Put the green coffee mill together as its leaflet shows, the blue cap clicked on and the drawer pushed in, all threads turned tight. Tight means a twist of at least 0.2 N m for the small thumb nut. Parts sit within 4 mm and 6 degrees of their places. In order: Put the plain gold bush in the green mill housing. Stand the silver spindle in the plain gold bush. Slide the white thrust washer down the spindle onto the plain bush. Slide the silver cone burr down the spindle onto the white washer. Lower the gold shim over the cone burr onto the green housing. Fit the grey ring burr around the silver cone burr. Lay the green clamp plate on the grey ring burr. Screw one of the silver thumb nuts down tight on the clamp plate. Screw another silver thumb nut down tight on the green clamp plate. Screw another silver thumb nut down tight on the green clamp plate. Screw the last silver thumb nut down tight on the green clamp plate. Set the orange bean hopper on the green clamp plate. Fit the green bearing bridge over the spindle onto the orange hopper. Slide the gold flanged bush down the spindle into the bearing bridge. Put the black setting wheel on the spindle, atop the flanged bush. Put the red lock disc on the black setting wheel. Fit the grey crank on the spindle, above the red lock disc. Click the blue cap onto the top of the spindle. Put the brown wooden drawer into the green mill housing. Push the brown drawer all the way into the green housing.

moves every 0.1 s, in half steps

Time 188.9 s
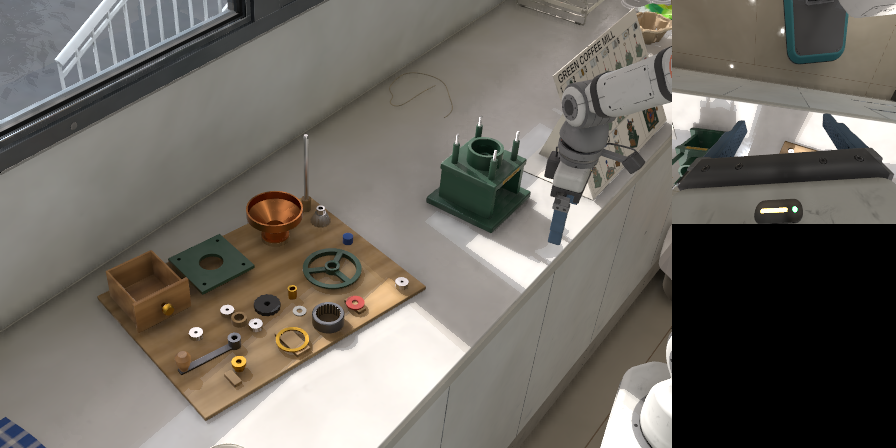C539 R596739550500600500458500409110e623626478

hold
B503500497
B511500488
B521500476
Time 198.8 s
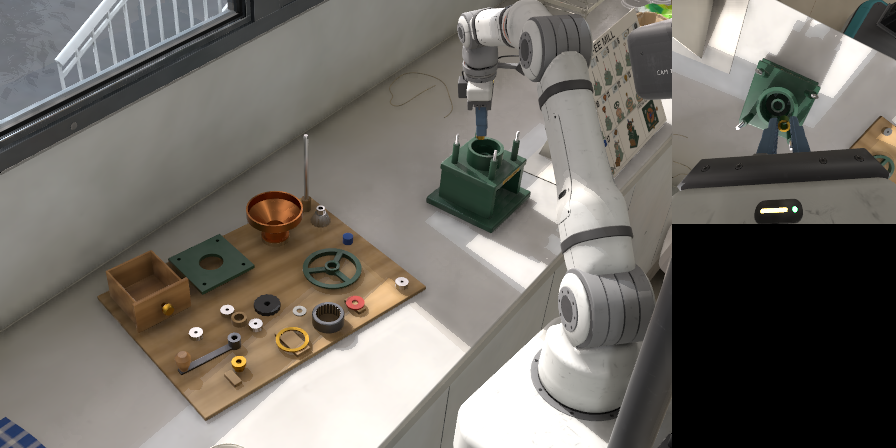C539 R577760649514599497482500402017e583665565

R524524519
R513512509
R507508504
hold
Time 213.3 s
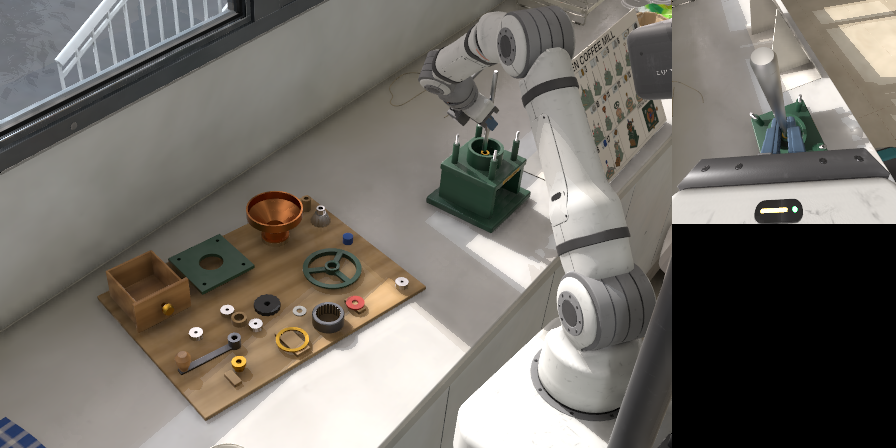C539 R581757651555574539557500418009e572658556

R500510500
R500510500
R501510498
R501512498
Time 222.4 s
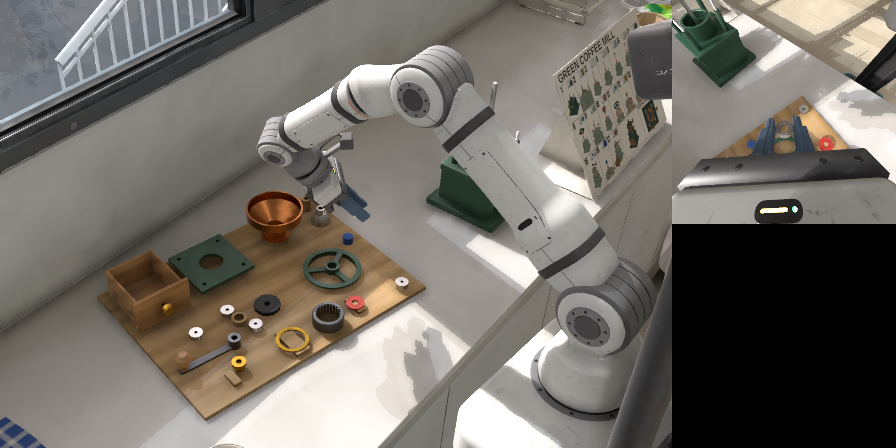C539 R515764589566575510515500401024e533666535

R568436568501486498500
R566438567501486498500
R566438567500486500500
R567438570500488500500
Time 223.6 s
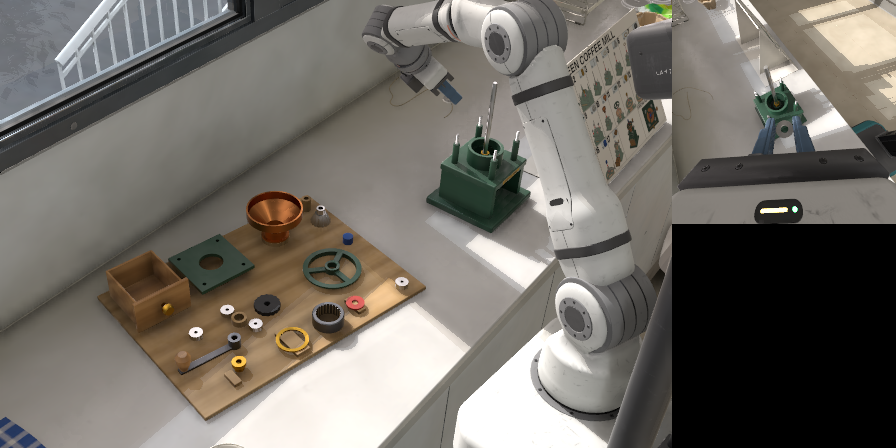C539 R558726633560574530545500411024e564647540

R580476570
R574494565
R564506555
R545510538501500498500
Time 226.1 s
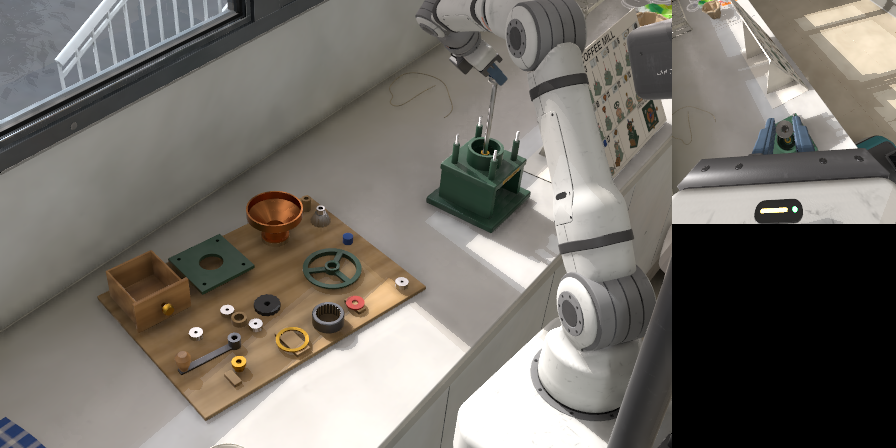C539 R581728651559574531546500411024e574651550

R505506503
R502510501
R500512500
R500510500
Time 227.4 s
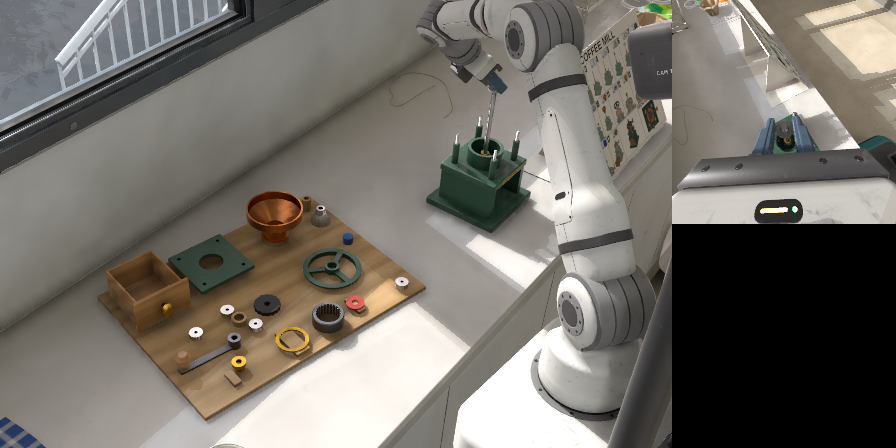C539 R581734651560574531546500411024e574653552

R499570502
R500582500
R500588500
R500588500
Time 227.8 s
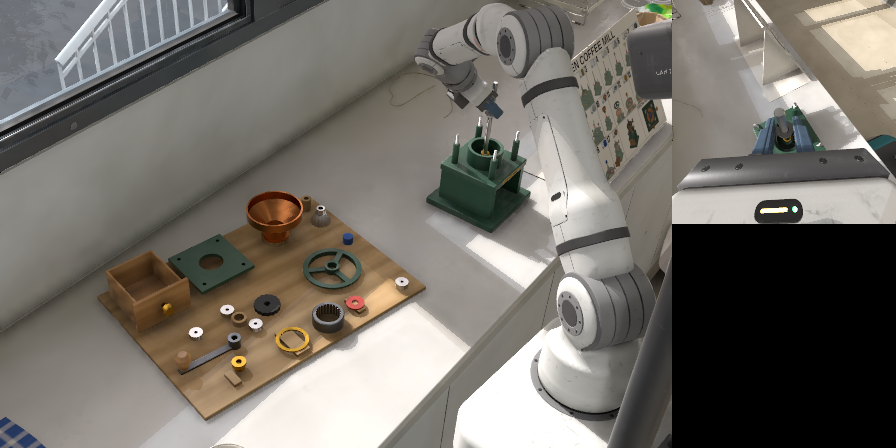C539 R581750651560574531546500411024e572659557

R501588498
R501580498
R500570500
R500552500
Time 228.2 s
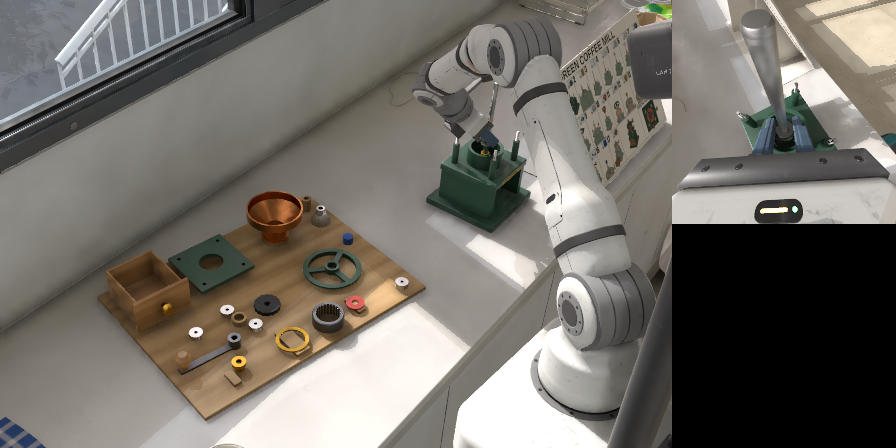C539 R582767651560574531546500411024e570667563

R500532500
R500516500
R500508500500500500510
R500504500500500500509
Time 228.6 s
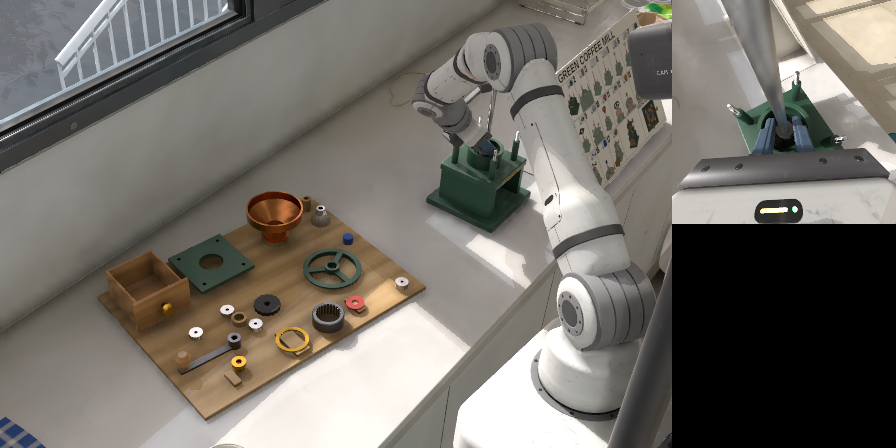C539 R581772651560574531546500411024e569669564

hold
hold
hold
hold
R493490496
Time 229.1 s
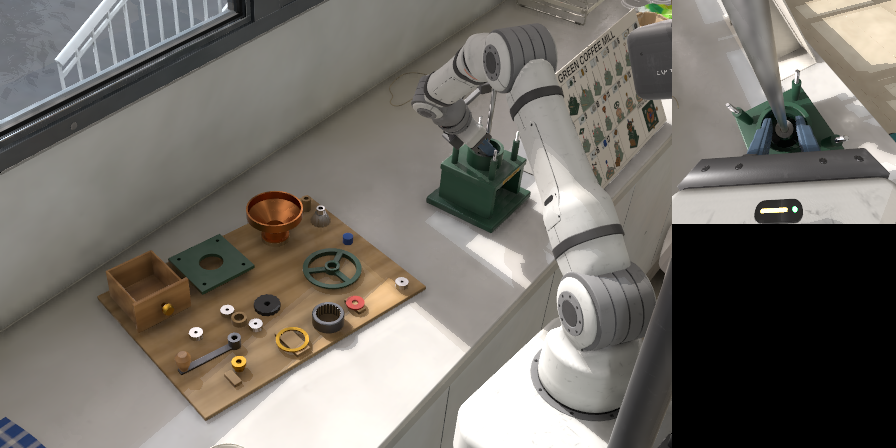C539 R581772651560574531546500411033e569670565

R482478491
R466458482
R452442475
R435436470500496500500
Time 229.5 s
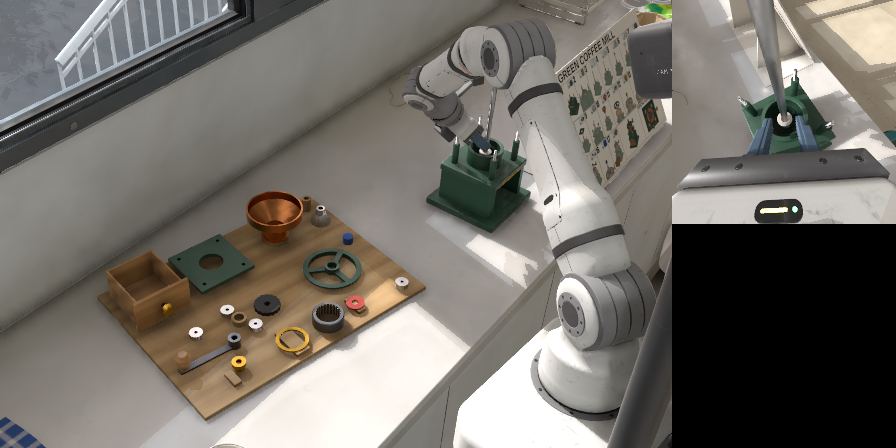C539 R575765648560574531546500411033e567665560

R418442467500490500500
R402462470500472500500
R392482476500454500500
R387498478500446500500
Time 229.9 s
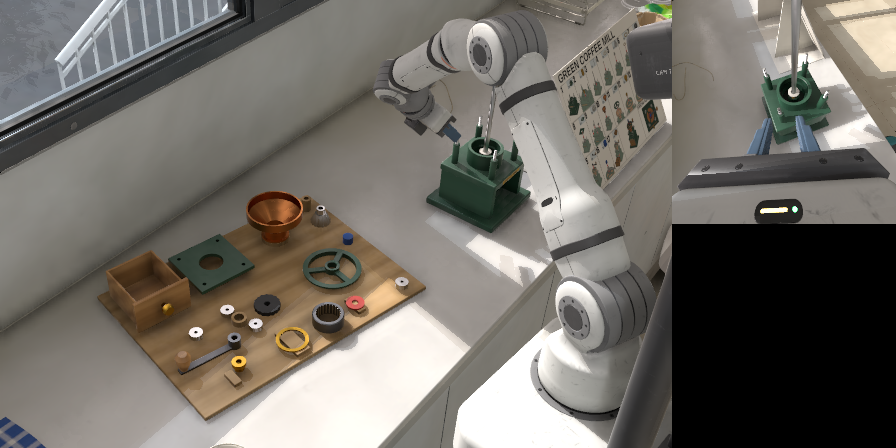C539 R555756642553574542562500422033e561658551

R384508479500446500500
R385518477497446501500
R385526477497446501500
R389534479500446500500
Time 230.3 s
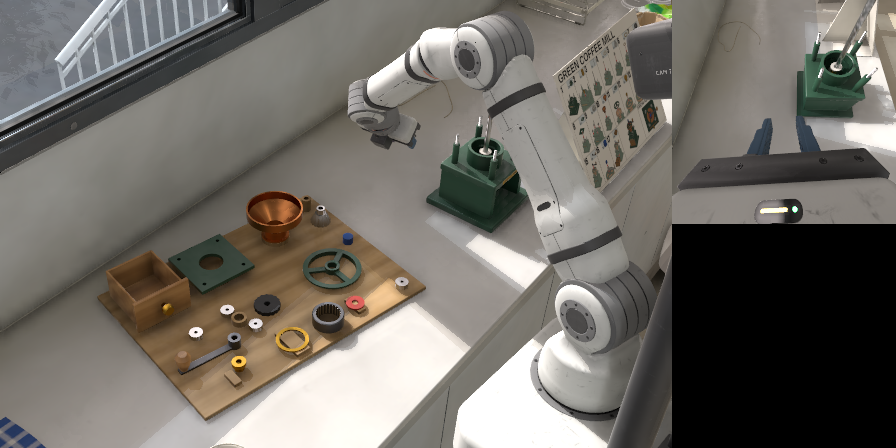C539 R531759637533574558587500452033e554656544

R389544479500446500500
R391550478499446502500
R397556477499446502500
R407560480501450503500
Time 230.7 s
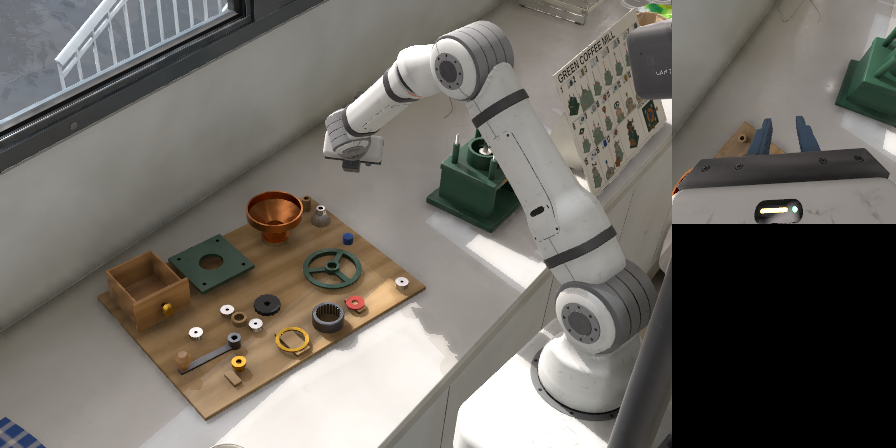C539 R508769632508574566599499488033e546660543

R418566483499458502500
R435570486500474500500
R451568490
R470554493
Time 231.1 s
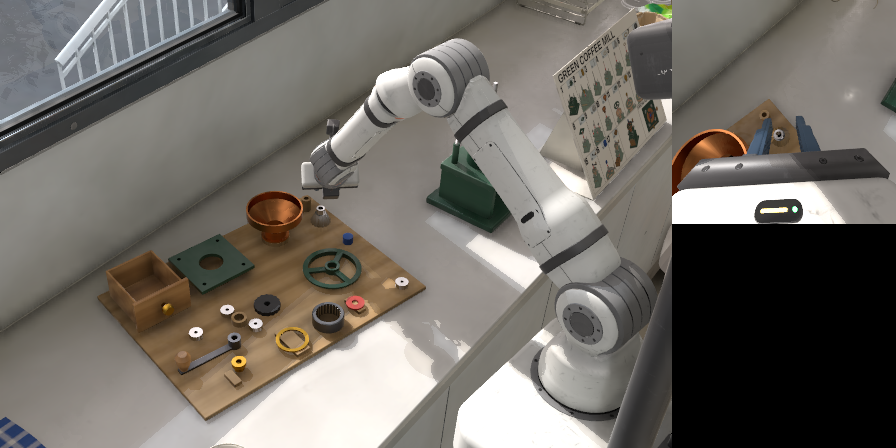C539 R494784629495574567600499508033e539669546

R484534496
R494518499
R497510501
hold
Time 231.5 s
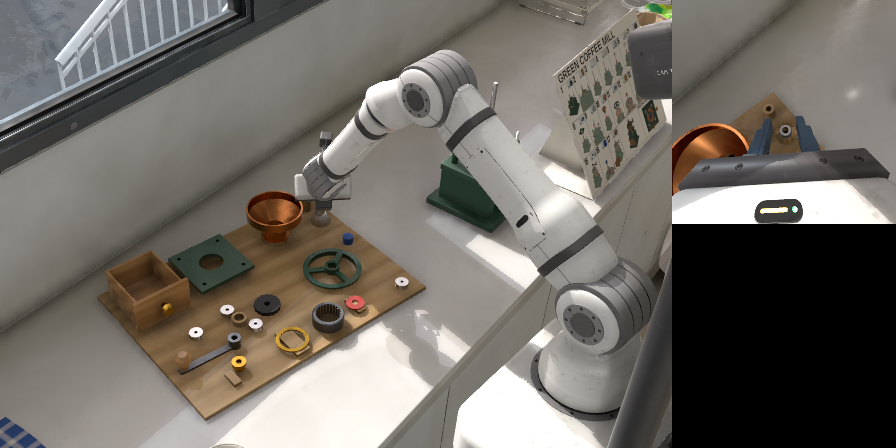C539 R492789629495574567600499508033e536673547

R500500500
hold
hold
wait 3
R500506500
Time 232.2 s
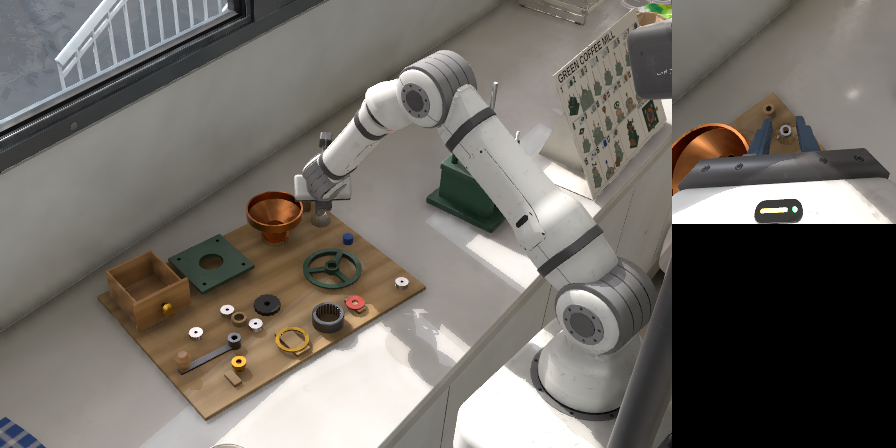C539 R492789629495574567600500508033e536673547

R502516501
R502524501
R502528501
R502524501
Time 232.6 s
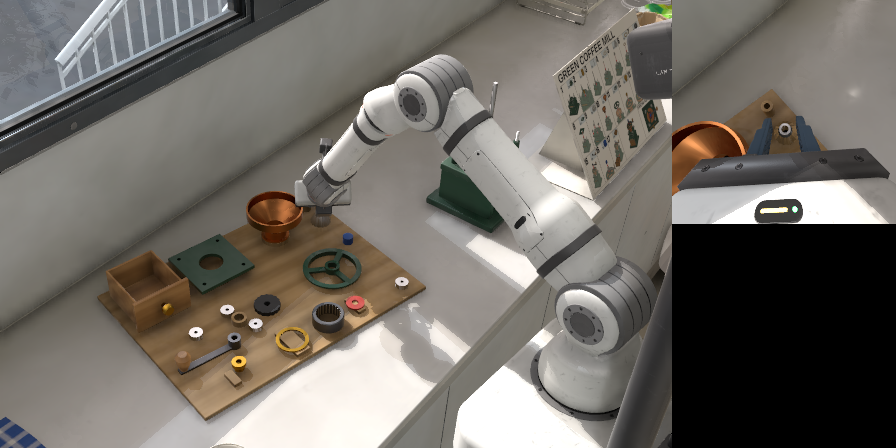C539 R492793629495574567600500508033e535676548

R500516500
R500508500
hold
R500502500
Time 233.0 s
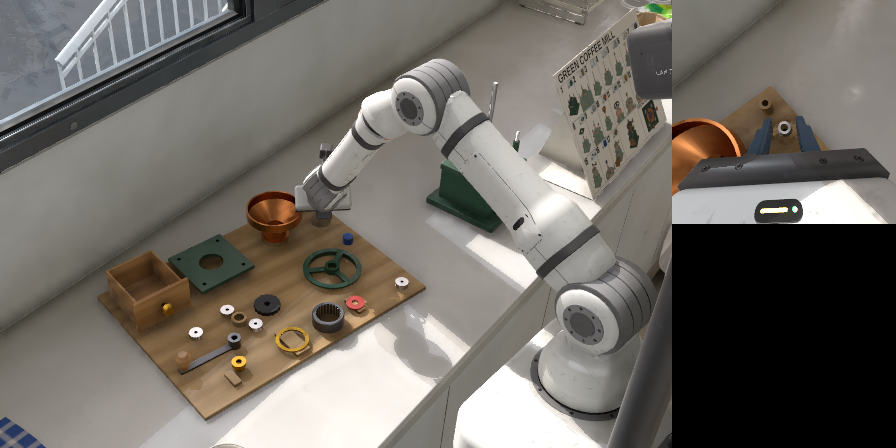C539 R492796629495574567600500508033e534678549

R500500500499500502467
hold
hold
hold
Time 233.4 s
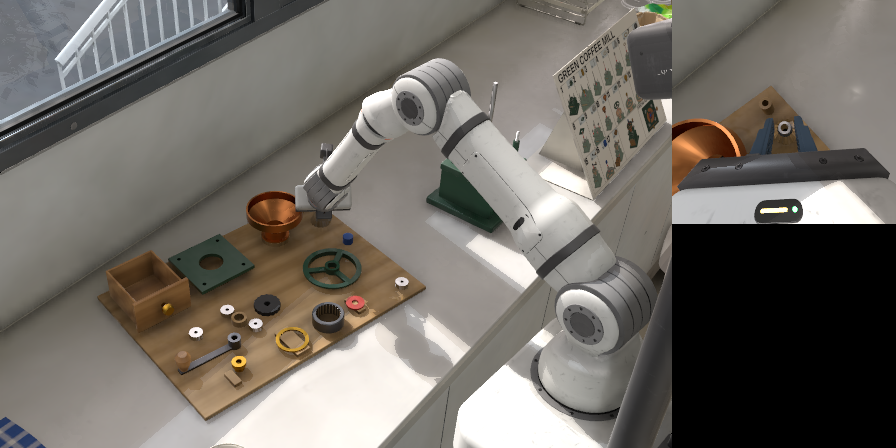C539 R492796629494574567600500508024e535678549

hold
hold
hold
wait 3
R501488498
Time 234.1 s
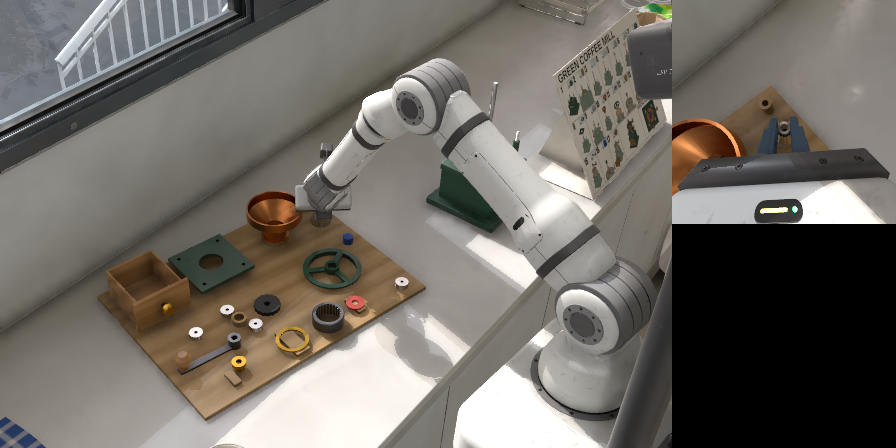C539 R492796629494574567600500508016e534678549

R503472499
R508444502
R519422503
R541412504500512500500
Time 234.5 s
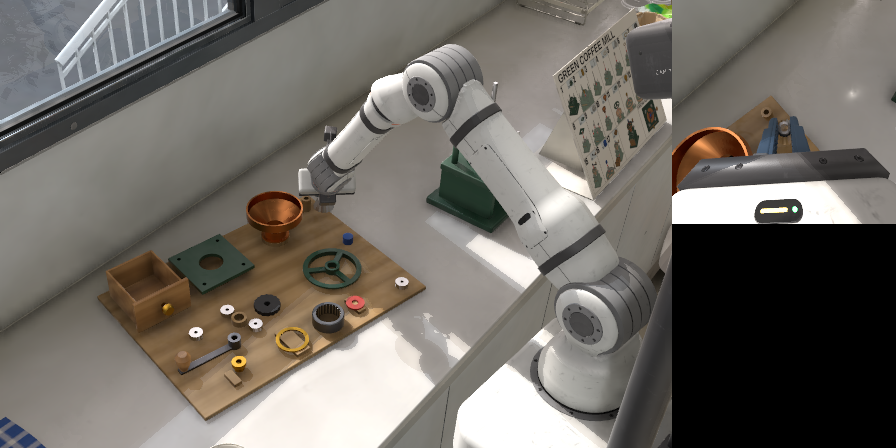C539 R495784629494574567600500508016e538671546

R564410507501524498500
R576412511501528498500
R580414511500528500500
R583414510500528500500
